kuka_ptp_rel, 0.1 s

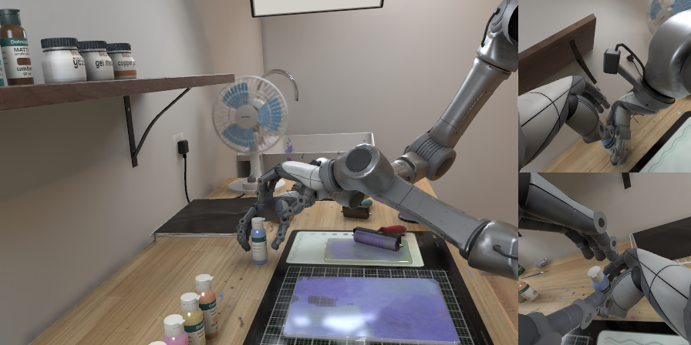R joints 27 15 -48 84 6 -30 93, 670 71 49, 12 81 -57, 99 -15 0, 55, tips 13 16 134, 25 86 135, 6 87 135, -11 87 132. L joints 12 15 -39 107 -21 -40 41, 633 41 124, 57 -21 -79, -74 28 -61, 36, tips 14 -24 134, 25 -77 135, 6 -77 135, -11 -77 131. Torso joints 794. Camera 445 988 406, 22 -95 -21, -97 -21 -7

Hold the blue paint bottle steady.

R: GRIP(43.0)
R: SET_thumb({thumb_x 0.0, thumb_y 1.0, thumb_z 0.0})
R: SET_index({index_x 0.0, index_y -1.3, index_z 0.0})
R: SET_middle({middle_x 0.0, middle_y -0.9, middle_z 0.0})
R: SET_ring({ring_x 0.0, ring_y -0.9, ring_z 0.0})
L: GRIP(36.4)
